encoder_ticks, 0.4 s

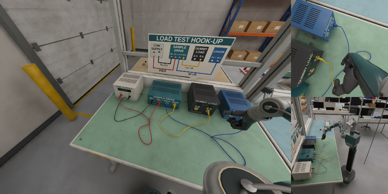R joints 66 132 -88 113 -81 50 -57, 238 -576 158, 71 27 -65, -44 -55 -71, 32, tips 16 15 108, 16 79 109, 7 44 74, -10 40 66, -21 39 60. Torso joints 729. Base. Head -25 42. Camera 125 -41 607, 68 -31 -67, -42 -91 0
2804,3555,1044,3333,1123,2621,1400,32,16,15,108,16,79,109,7,44,74,-10,40,66,-21,39,60,729,0,0,2048,1765,2525

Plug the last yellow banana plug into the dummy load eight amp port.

2800,3583,1082,3345,1153,2654,1384,33,16,14,108,15,79,109,7,44,74,-10,40,66,-21,39,60,729,0,0,2048,1766,2525
